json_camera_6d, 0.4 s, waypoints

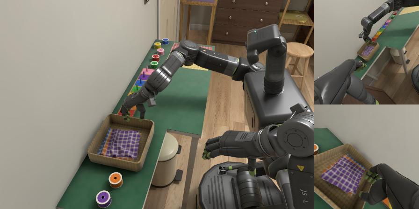R -96 59 954, 1 75 67, -100 -6 7, 38, tips 15 20 125, 21 74 126, 4 73 126, -12 74 122, -28 76 109. L 196 150 603, 1 74 67, 81 39 -45, 96, tips 15 12 123, 21 -106 124, 4 -106 125, -13 -107 122, -28 -104 102. Base. Camera 1598, -1 -75 -67
{"right": {"position": [-0.096, 0.059, 0.954], "rotation": [-0.089, 0.664, -0.742, -0.996, -0.056, 0.070], "gripper": 0.038, "thumb": [0.015, 0.020, 0.125], "index": [0.021, 0.074, 0.126], "middle": [0.004, 0.073, 0.126], "ring": [-0.012, 0.074, 0.122], "little": [-0.028, 0.076, 0.109]}, "left": {"position": [0.196, 0.150, 0.603], "rotation": [0.593, -0.543, 0.595, 0.805, 0.391, -0.445], "gripper": 0.096, "thumb": [0.015, 0.012, 0.123], "index": [0.021, -0.106, 0.124], "middle": [0.004, -0.106, 0.125], "ring": [-0.013, -0.107, 0.122], "little": [-0.028, -0.104, 0.102]}, "base": [0.000, 0.000, 0.000]}

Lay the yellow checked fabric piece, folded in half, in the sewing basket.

{"right": {"position": [-0.018, -0.050, 1.052], "rotation": [-0.161, 0.657, -0.736, -0.987, -0.104, 0.123], "gripper": 0.040, "thumb": [0.015, 0.019, 0.125], "index": [0.021, 0.074, 0.126], "middle": [0.004, 0.074, 0.126], "ring": [-0.012, 0.075, 0.122], "little": [-0.028, 0.077, 0.109]}, "left": {"position": [0.196, 0.150, 0.603], "rotation": [0.593, -0.543, 0.595, 0.805, 0.391, -0.445], "gripper": 0.096, "thumb": [0.015, 0.012, 0.123], "index": [0.021, -0.106, 0.124], "middle": [0.004, -0.106, 0.125], "ring": [-0.013, -0.107, 0.122], "little": [-0.028, -0.104, 0.102]}, "base": [0.000, 0.000, 0.000]}
